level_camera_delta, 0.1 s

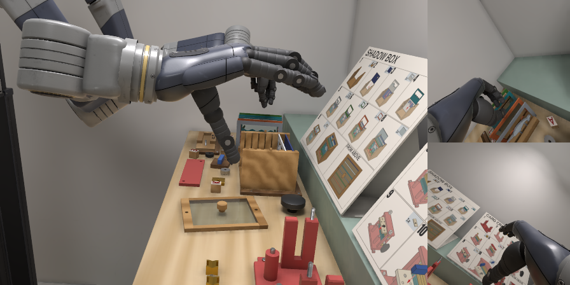R 67 113 429, 70 71 9, 70 -71 8, 96, tips 15 -12 123, 21 106 124, 4 106 125, -13 107 122, -28 104 102. L 165 238 1125, 16 97 17, -51 23 -83, 9, tips 15 -35 125, 24 -59 126, 6 -59 126, -10 -40 66, -22 -39 59. Base. Camera 406, 1 31 95, 100 -3 0

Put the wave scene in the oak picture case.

Rr500500500 L498504532499483502501t500500500i500500500m500499500r500500500l500500500 B500500500
